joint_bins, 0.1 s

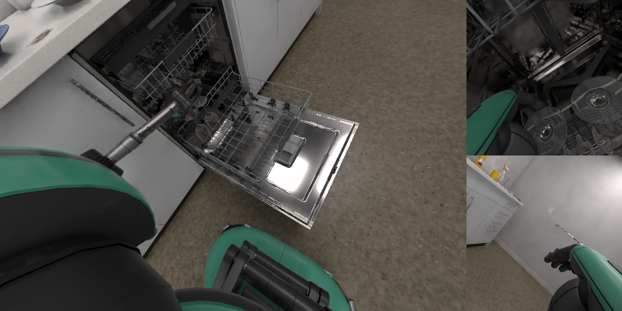R joints 57 59 -10 122 45 -55 26, 672 -260 842, 57 11 -81, 79 19 58, 96, tips 15 -12 123, 22 106 124, 3 106 126, -13 106 122, -28 104 102. L joints 28 58 -12 84 16 -73 100, 532 592 457, 10 5 -99, -9 -99 -6, 49, tips 15 -14 124, 24 -83 125, 6 -73 124, -10 -43 56, -22 -42 51. Torso joints 24. Base. Head 32 40. Camera 266 45 993, 27 41 -87, 47 -85 -25

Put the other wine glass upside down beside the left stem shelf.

128 128 128 128 128 128 128 255 128 128 128 128 128 128 128 128 128 128 128 128 128 128 128 128 128 128 128 128 128 128 124 127 141 129 129 117 128 128 126 128 128 128 128 128 128 128 128 128 128 128 128 128
